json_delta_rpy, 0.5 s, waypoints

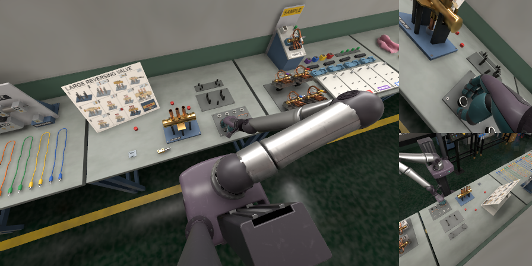R 374 -156 20, 4 2 -100, 97 26 4, 33, tips 15 23 124, 21 70 125, 4 71 125, -13 71 122, -28 73 109. Base. Camera 2 133 822, 44 -14 -89, -30 -95 0

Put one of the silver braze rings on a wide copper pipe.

{"arm": {"position": {"x": 0.1, "y": -0.2, "z": 0.1}, "grip": 0.19, "thumb": {"thumb_x": 0.1, "thumb_y": 6.7, "thumb_z": 0.0}, "index": {"index_x": 0.0, "index_y": -8.1, "index_z": 0.1}, "middle": {"middle_x": 0.0, "middle_y": -7.7, "middle_z": 0.1}, "ring": {"ring_x": 0.0, "ring_y": -10.7, "ring_z": 0.1}, "little": {"little_x": -0.1, "little_y": -9.9, "little_z": 0.0}}, "base": {"forward": 0.0, "left": 0.2, "turn_left": 0.0}}
